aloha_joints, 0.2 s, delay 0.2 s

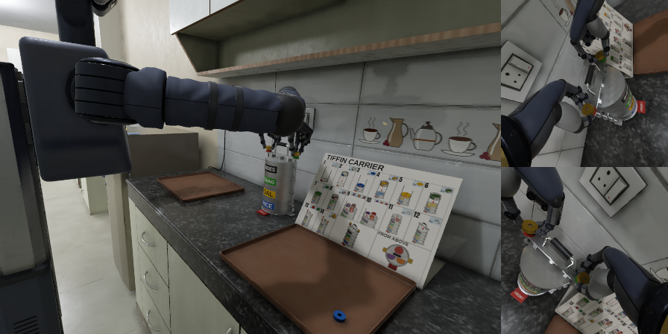R joints 84 25 -76 73 60 -69 37, 702 -106 265, 0 0 -100, 98 20 0, 18, tips 14 29 124, 24 60 125, 6 65 125, -10 43 56, -22 42 51. L joints 85 16 -74 52 91 -63 -22, 708 49 266, 0 -1 -100, -59 81 -1, 17, tips 18 -30 124, 25 -65 126, 6 -60 124, -10 -43 56, -22 -42 51. Torso joints 799. Base. Camera -26 -743 426, 61 76 -23, 78 -62 4
[1.489, 0.282, -1.295, 0.901, 1.585, -1.106, -0.389, 0.18, 0.018, -0.030, 0.124, 0.025, -0.065, 0.126, 0.006, -0.060, 0.124, -0.010, -0.043, 0.056, -0.022, -0.042, 0.051, 1.465, 0.444, -1.321, 1.271, 1.043, -1.203, 0.641, 0.19, 0.014, 0.029, 0.124, 0.024, 0.060, 0.125, 0.006, 0.065, 0.125, -0.010, 0.043, 0.056, -0.022, 0.042, 0.051, 0.799, 0.000, 0.000, 0.000]

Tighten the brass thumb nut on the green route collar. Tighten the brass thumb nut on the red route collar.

[1.493, 0.285, -1.307, 0.921, 1.565, -1.102, -0.335, 0.18, 0.018, -0.029, 0.124, 0.025, -0.066, 0.126, 0.006, -0.061, 0.124, -0.010, -0.042, 0.056, -0.021, -0.041, 0.051, 1.462, 0.449, -1.314, 1.262, 1.066, -1.192, 0.591, 0.19, 0.014, 0.028, 0.124, 0.023, 0.061, 0.125, 0.006, 0.066, 0.125, -0.010, 0.042, 0.056, -0.021, 0.042, 0.051, 0.799, 0.000, 0.000, 0.000]
